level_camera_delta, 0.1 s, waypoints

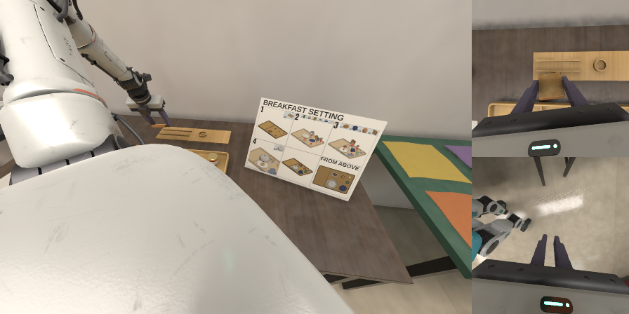R 405 358 -271, 0 100 -1, 88 0 -47, 18. L -363 435 647, -2 93 36, 100 1 3, 63. Base. Head 54 46. Camera 1367, 0 72 70, 100 0 0

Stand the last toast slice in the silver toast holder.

R500500500501500499500 L505490480481502500499 B500500499 E498500
